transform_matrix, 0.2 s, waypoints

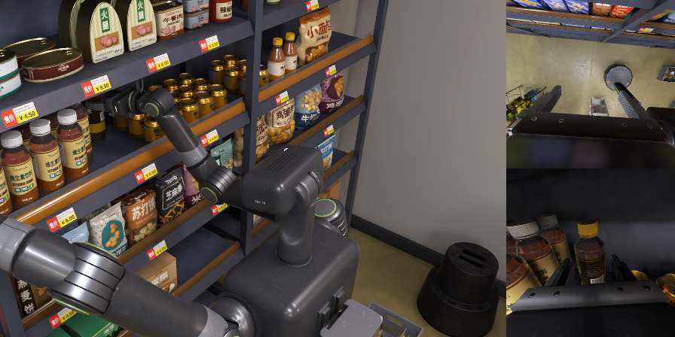R 808 -99 1609, 96 21 -18, 21 -98 0, 76. L 396 565 1612, 0 0 -100, 0 -100 0, 110. Camera -387 773 2298, 50 -68 -54, -79 -61 4
right matrix: 0.179 0.211 0.961 0.808 0.040 -0.978 0.207 -0.099 0.983 0.002 -0.183 1.609; gripper: 0.076
left matrix: 1.000 0.000 -0.002 0.396 0.000 -1.000 0.000 0.565 -0.002 0.000 -1.000 1.612; gripper: 0.110

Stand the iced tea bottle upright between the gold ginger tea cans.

right matrix: 0.174 0.211 0.962 0.833 0.036 -0.978 0.207 -0.094 0.984 -0.002 -0.177 1.607; gripper: 0.058
left matrix: 1.000 0.000 -0.001 0.396 0.000 -1.000 0.000 0.565 -0.001 0.000 -1.000 1.612
